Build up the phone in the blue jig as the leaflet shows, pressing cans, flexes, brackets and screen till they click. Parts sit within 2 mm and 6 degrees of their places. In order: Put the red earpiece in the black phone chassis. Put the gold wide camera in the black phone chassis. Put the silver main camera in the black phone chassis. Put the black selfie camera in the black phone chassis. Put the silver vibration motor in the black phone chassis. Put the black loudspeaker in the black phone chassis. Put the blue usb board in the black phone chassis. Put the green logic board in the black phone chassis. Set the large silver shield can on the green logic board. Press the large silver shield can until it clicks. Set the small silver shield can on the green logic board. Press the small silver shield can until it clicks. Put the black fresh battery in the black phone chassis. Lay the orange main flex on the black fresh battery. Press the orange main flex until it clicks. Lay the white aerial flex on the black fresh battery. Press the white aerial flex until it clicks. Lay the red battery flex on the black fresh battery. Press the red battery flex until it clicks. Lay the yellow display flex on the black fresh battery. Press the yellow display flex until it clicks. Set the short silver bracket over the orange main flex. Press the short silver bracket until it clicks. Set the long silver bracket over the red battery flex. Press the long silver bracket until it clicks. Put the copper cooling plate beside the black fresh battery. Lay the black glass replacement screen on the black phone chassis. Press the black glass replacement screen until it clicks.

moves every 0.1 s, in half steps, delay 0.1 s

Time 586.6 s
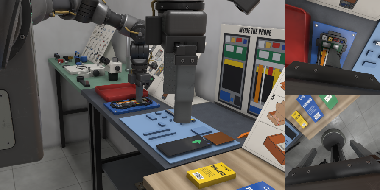C517 R510529350500600500506500400110e497408314 L492592535500600501548501413000e441496518

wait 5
L499514499
L501502496
L513486482
L528472463499500499515
L547468440e529476492
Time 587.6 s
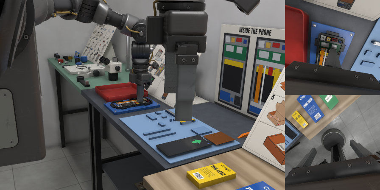C517 R511529352500600499506499400110e497408314 L495590532500600500548500412000e442495517

Re501500501 L560478425
L572490419
L570500418
L569498419
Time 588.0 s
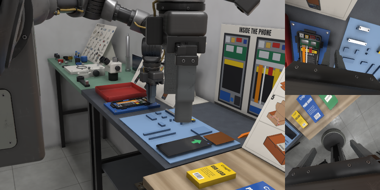C517 R511529351500600500506500400110e497408314 L508587517500600500548500412015e452493513

L569500416
L569502416
L570504418500502500500e573500456
L566508422
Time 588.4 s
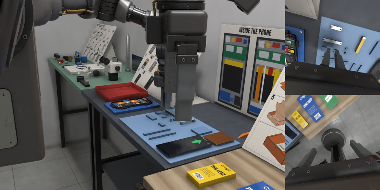C517 R511529351500600500506500400110e497408314 L522587500500600500548500412015e466494506

L559508429
L548512441
L536512455
L523516472
